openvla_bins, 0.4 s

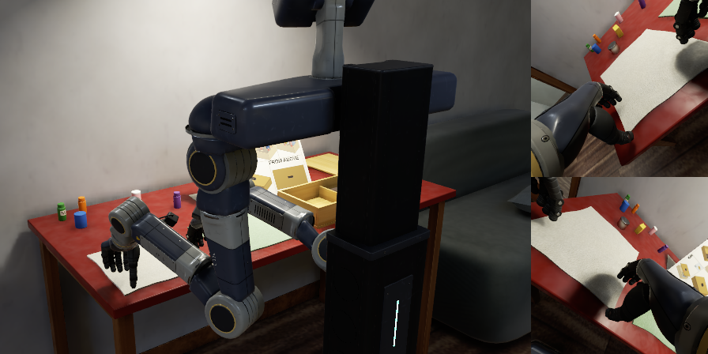R -167 200 1470, -5 94 35, -70 -28 65, 66, tips 15 6 125, 21 88 126, 4 87 125, -12 88 122, -27 87 109. L -335 237 1350, -3 93 36, 46 33 -82, 66, tips 15 -6 125, 21 -87 126, 4 -87 125, -12 -87 122, -28 -87 109. Base. Camera 1452, 0 -95 -31

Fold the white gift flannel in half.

128 144 135 128 128 128 146 128 130 128 128 125 128 128 125 128 128 125 128 128 128 128 127 144 134 128 128 128 147 128 126 128 128 131 128 128 131 128 128 131 128 128 128 128 128 128 128
